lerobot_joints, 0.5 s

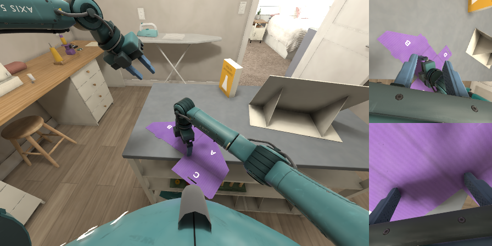R joints 53 -3 -57 61 -139 96 -63, 507 24 14, 0 0 -100, -92 -38 0, 110. L joints 128 41 -127 89 -54 48 39, 577 164 319, 38 -42 -82, -1 -89 45, 44. Torso joints 427. Base. Head 3 45. Camera 110 4 538, 71 4 -70, 5 -100 0
{"right_j1.pos": 53.1, "right_j2.pos": -3.0, "right_j3.pos": -57.4, "right_j4.pos": 60.6, "right_j5.pos": -138.7, "right_j6.pos": 96.0, "right_j7.pos": -62.9, "right_grip.pos": 100, "left_j1.pos": 128.1, "left_j2.pos": 40.5, "left_j3.pos": -126.9, "left_j4.pos": 89.3, "left_j5.pos": -53.7, "left_j6.pos": 47.9, "left_j7.pos": 38.6, "left_grip.pos": 40, "t1.pos": 427.1, "forward.pos": 0.0, "left.pos": 0.0, "turn_left.pos": 0.0, "pan.pos": 2.8, "tilt.pos": 44.6}

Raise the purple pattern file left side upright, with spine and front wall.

{"right_j1.pos": 55.7, "right_j2.pos": 0.5, "right_j3.pos": -56.3, "right_j4.pos": 65.2, "right_j5.pos": -135.2, "right_j6.pos": 99.5, "right_j7.pos": -66.0, "right_grip.pos": 100, "left_j1.pos": 128.0, "left_j2.pos": 40.5, "left_j3.pos": -126.9, "left_j4.pos": 89.2, "left_j5.pos": -53.6, "left_j6.pos": 47.9, "left_j7.pos": 38.6, "left_grip.pos": 40, "t1.pos": 426.9, "forward.pos": 0.0, "left.pos": 0.0, "turn_left.pos": 0.0, "pan.pos": 2.8, "tilt.pos": 44.6}
